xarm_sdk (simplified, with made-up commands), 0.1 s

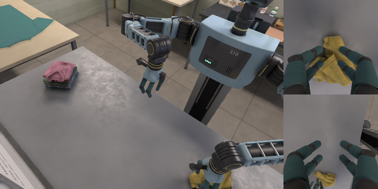R 407 -171 222, 0 0 -100, -100 0 0, 40, tips 19 -28 131, 19 28 131, -19 28 131, -19 -28 131. L 518 207 71, 0 0 -100, -80 -60 0, 34, tips 18 25 131, 19 -25 131, -19 -25 131, -19 24 131. Base. Camera 883 108 787, -56 -38 -74, -64 77 9
right.set_servo_cartesian([407.3, -170.8, 221.6, -179.8, 0.1, -89.8])
right.set_gripper_position(303)
right.move_thumb(18.8, -28.2, 131.1)
right.move_index(18.6, 27.8, 130.8)
right.move_middle(-18.6, 27.7, 130.8)
right.move_ring(-18.6, -27.7, 130.7)
left.set_servo_cartesian([518.3, 206.8, 71.1, -179.7, 0.0, -52.9])
left.set_gripper_position(257)
left.move_thumb(18.3, 25.1, 131.3)
left.move_index(18.6, -24.9, 131.1)
left.move_middle(-18.6, -24.8, 130.9)
left.move_ring(-18.6, 24.4, 130.9)
base.move(0.0, 0.0, 0.0)

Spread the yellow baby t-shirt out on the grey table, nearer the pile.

right.set_servo_cartesian([407.4, -170.6, 221.6, -179.8, 0.1, -89.8])
right.set_gripper_position(307)
right.move_thumb(18.8, -28.5, 131.1)
right.move_index(18.6, 27.9, 130.7)
right.move_middle(-18.6, 28.1, 130.7)
right.move_ring(-18.6, -28.1, 130.8)
left.set_servo_cartesian([518.0, 206.1, 67.1, -179.7, 0.0, -52.9])
left.set_gripper_position(262)
left.move_thumb(18.3, 25.4, 131.3)
left.move_index(18.6, -25.3, 131.2)
left.move_middle(-18.6, -25.5, 131.3)
left.move_ring(-18.6, 24.7, 131.0)
base.move(0.0, -0.2, 0.0)
